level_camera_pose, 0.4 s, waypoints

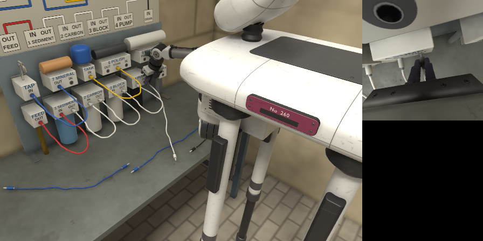R -163 647 1355, -33 89 31, 68 0 73, 12. Base. Camera 855, 2 55 83, 100 -3 0
R459662589467589531568500573012 B500500500

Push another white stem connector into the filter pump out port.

R457662590466589531568500573000
